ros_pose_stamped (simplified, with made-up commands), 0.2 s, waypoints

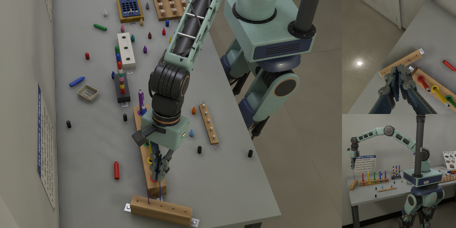R 485 541 997, 14 15 -98, 74 -67 0, 2. Base. Camera 600 1131 1921, -16 -63 -76, -97 24 0
pose: {position: {x: 0.4849, y: 0.5411, z: 0.9969}, orientation: {x: -0.910, y: -0.401, z: -0.096, w: 0.041}}
gripper: {position: 0.0019}
base: {forward: 0.0000, left: 0.0000, turn_left: 0.000}

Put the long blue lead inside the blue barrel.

pose: {position: {x: 0.4802, y: 0.5216, z: 1.0469}, orientation: {x: -0.907, y: -0.410, z: -0.096, w: 0.033}}
gripper: {position: 0.0007}
base: {forward: 0.0000, left: -0.0003, turn_left: 0.000}
